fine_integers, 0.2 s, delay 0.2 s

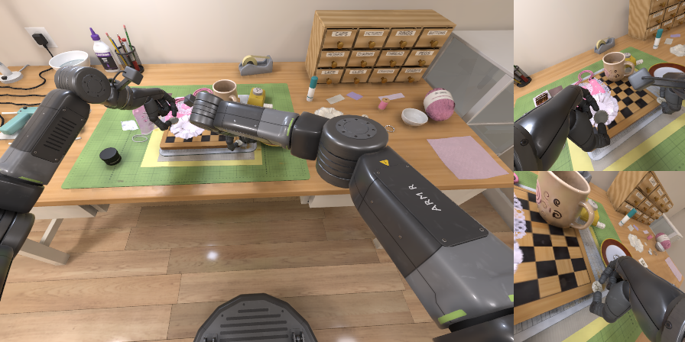R 621 21 20, 0 0 -100, 70 -71 0, 8, tips 18 29 106, 18 61 108, 6 43 70, -10 41 62, -21 39 56. L 642 213 105, -7 -40 -91, -99 17 0, 15, tips 17 -25 106, 17 -66 108, 6 -43 71, -10 -41 62, -21 -39 56. Camera 149 -2 516, 59 -4 -80, -5 -100 1
62097,2138,2016,-29015,-11963,-15,801,1754,2936,10617,1788,6133,10800,636,4342,6998,-961,4075,6216,-2087,3934,5647,64204,21267,10529,18002,-21402,3865,1512,1716,-2458,10611,1728,-6598,10820,630,-4341,7060,-953,-4102,6243,-2116,-3930,5639

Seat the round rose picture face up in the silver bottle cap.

62310,2226,3805,-28425,-12344,-681,564,1756,2987,10542,1798,5841,10688,629,4340,6977,-970,4099,6196,-2101,3929,5695,64321,19640,10426,17964,-21220,4201,1403,1697,-2514,10575,1736,-6476,10713,625,-4336,7131,-959,-4116,6233,-2076,-3928,5670
